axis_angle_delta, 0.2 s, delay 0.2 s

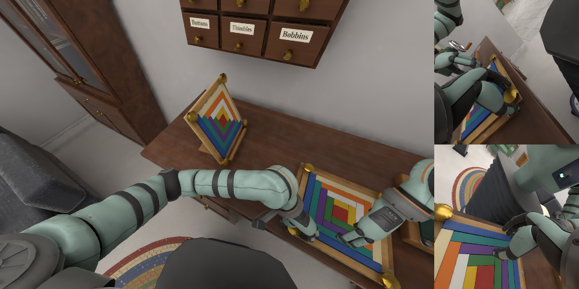R 290 -293 78, -1 0 -100, -64 77 1, 41, tips 13 12 104, 20 66 105, 6 66 105. L 278 -172 33, -1 -4 -100, 33 94 -5, 41, tips 12 -13 104, 21 -66 105, 6 -67 106. Base. Head 11 41. Camera 197 6 516, 56 15 -81, 19 -98 -5

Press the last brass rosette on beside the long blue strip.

right position: 0.0 0.0 0.0; thumb: 0.0 0.0 0.0; index: 0.0 0.0 0.0; middle: 0.0 0.0 0.0
left position: 0.0 0.0 0.8; gripper: 4.1; thumb: 0.0 0.0 0.0; index: 0.0 0.0 0.0; middle: 0.0 0.1 0.0
base: 0.0 0.0 0.0
